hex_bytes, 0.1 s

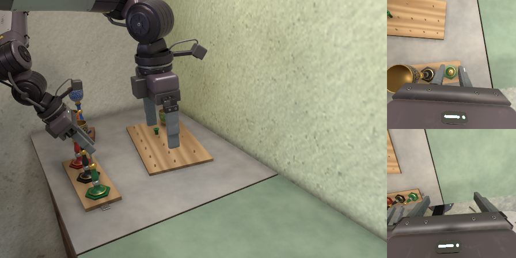R -81 295 650, 0 100 0, 43 0 -90, 110. L -303 425 860, 49 86 17, 33 0 -95, 33. Base. Camera 1406, -3 42 91, 100 6 0

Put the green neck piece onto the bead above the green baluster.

8008008008008008000008BE7597C180D8037EDB41800800800
